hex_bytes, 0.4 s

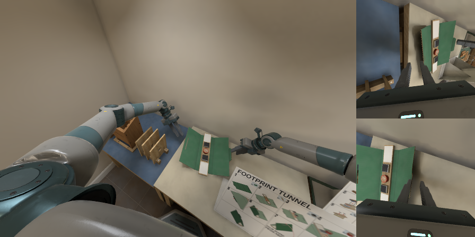R 388 739 401, -30 92 26, 90 36 -25, 30. L 11 730 539, 51 76 -40, 76 -61 -21, 30. Base. Camera 812, 0 72 70, 100 0 0

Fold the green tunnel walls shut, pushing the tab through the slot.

8888BF8D4A7086F874C43800800800800800800C31800800800
